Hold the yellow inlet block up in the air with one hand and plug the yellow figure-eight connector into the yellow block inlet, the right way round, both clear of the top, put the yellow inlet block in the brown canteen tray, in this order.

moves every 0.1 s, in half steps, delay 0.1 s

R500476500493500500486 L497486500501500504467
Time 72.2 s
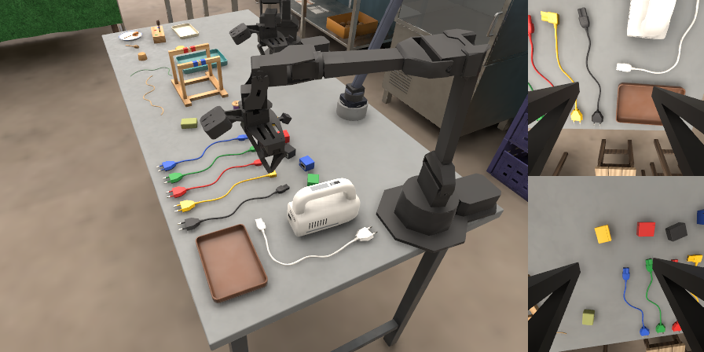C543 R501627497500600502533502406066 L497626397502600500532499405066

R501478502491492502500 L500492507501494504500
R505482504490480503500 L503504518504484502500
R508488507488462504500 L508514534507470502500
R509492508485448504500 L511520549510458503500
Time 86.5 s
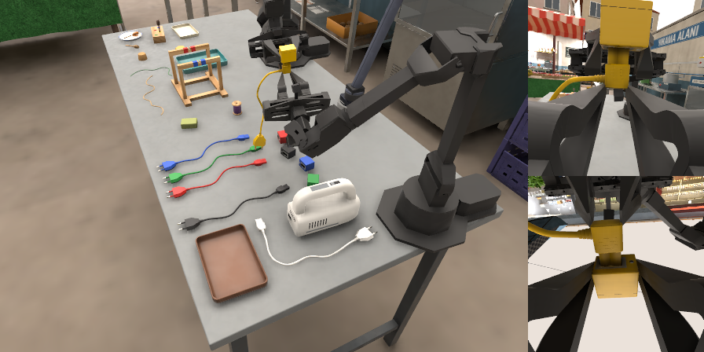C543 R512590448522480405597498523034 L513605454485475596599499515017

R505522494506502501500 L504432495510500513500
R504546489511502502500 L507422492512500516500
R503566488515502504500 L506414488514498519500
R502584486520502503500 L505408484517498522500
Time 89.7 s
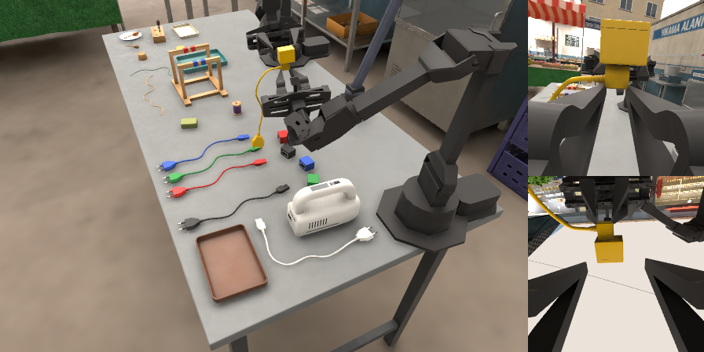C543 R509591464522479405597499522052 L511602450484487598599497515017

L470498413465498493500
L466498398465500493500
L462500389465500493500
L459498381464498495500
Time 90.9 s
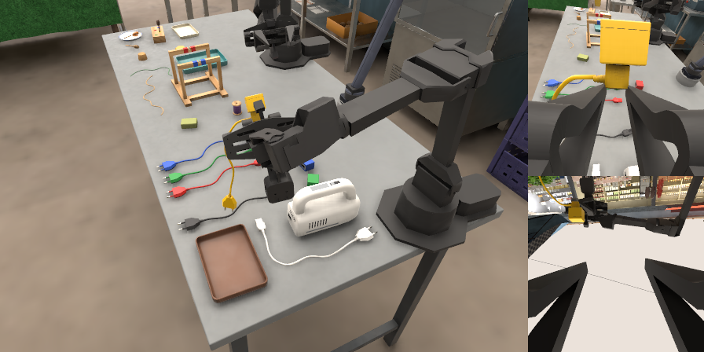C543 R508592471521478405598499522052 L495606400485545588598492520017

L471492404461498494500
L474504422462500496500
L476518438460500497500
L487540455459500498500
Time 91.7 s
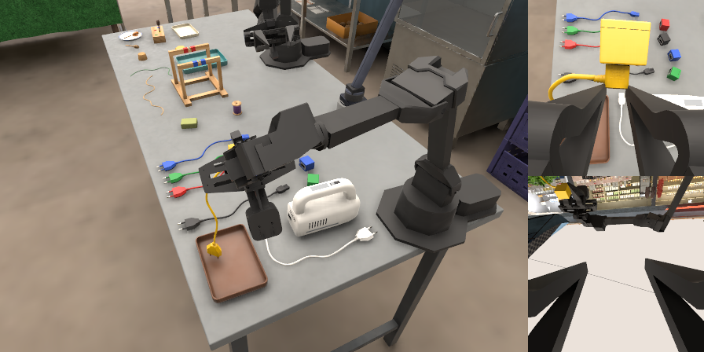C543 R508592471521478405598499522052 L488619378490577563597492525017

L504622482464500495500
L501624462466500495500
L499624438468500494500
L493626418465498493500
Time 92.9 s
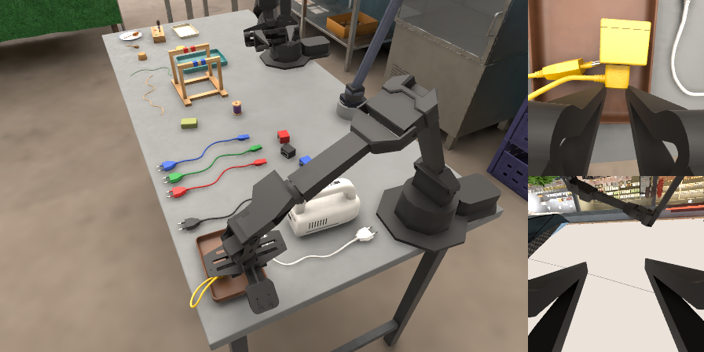C543 R508592471521478405598499522052 L488665357499597525595493529017

hold
L495502496500500503500
L499518498
L500524500
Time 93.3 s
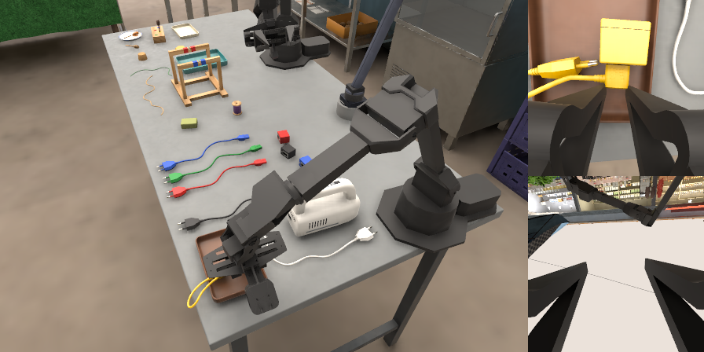C543 R508592471521478405598499522052 L488666357499597524595493529017

L501522502501500502500
L500510500
hold
hold
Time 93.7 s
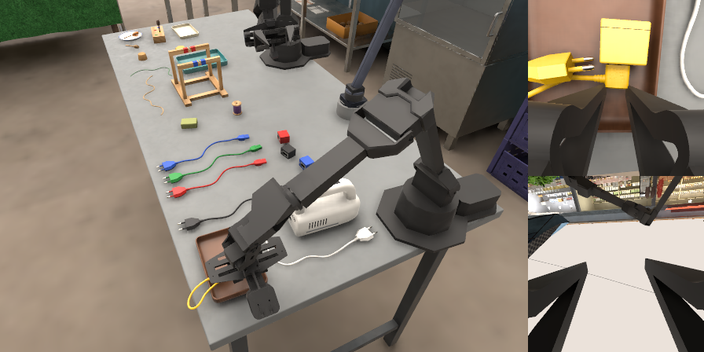C543 R508592471521478405598499522052 L489670357500597525595493529017

hold
L498492497500500503515
hold
hold
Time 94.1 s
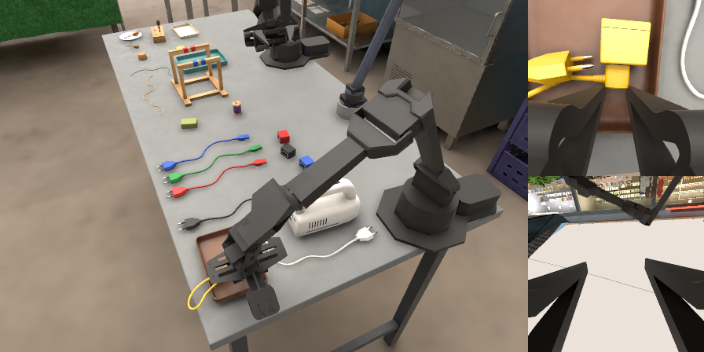C543 R508592471521478405598499522052 L489671357500597525595493529023

hold
L496488495
L493462490498500507500
L489430486494498509500
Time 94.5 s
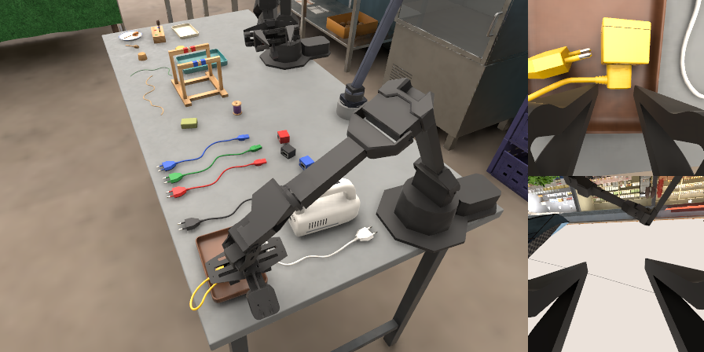C543 R508592471521478405598499522052 L489671357500597525595493529032

L488390477494498512500
L487354470
L491334467
L495330469
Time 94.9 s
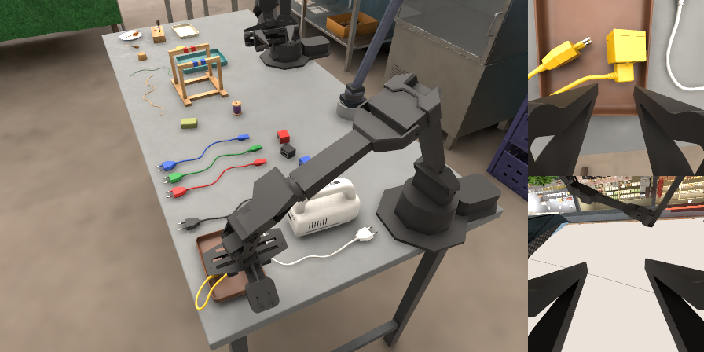C543 R508592471521478405598499522052 L489660356499597525595493529032

L498340474
L497358480
L498390484
hold
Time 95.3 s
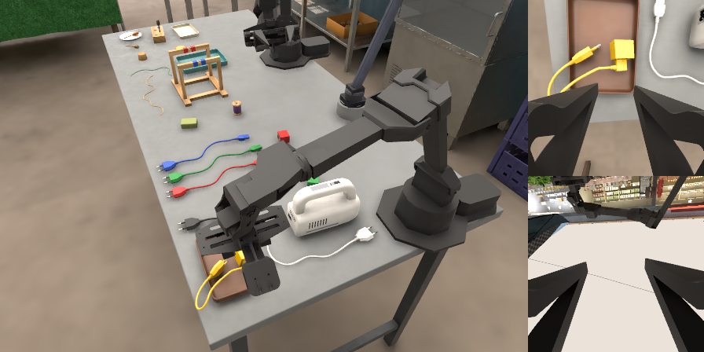C543 R508592471521478405598499522052 L488641353499597525595494529032

hold
hold
hold
hold
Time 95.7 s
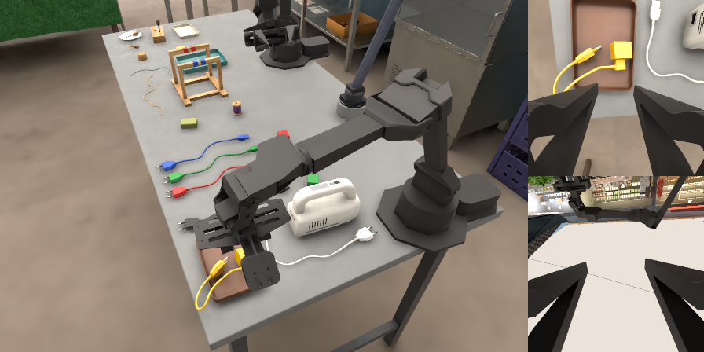C543 R508592471521478405598499522052 L488638353499597525595494529032

hold
hold
hold
hold
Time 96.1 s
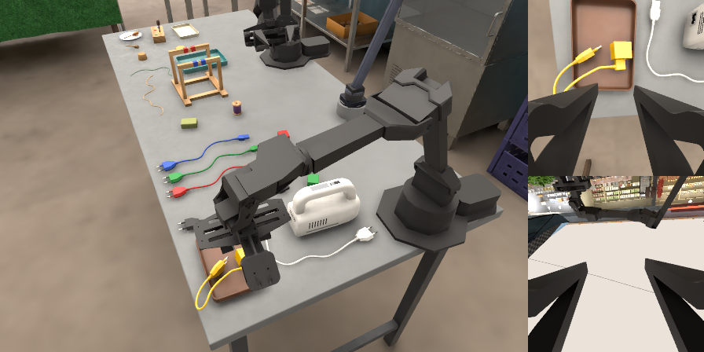C543 R508592471521478405598499522052 L488638353499597525595494529032

hold
hold
hold
hold
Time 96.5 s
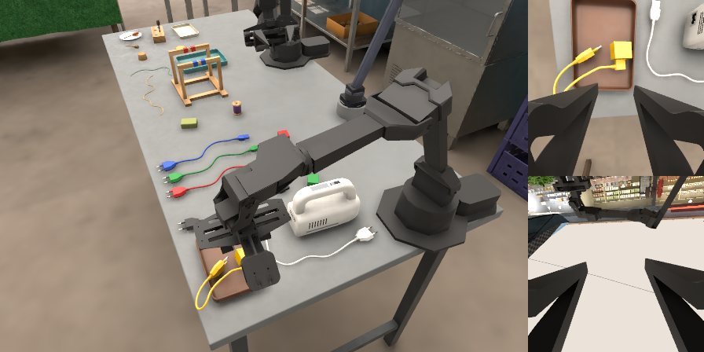C543 R508592471521478405598499522052 L488638353499597525595494529032

done
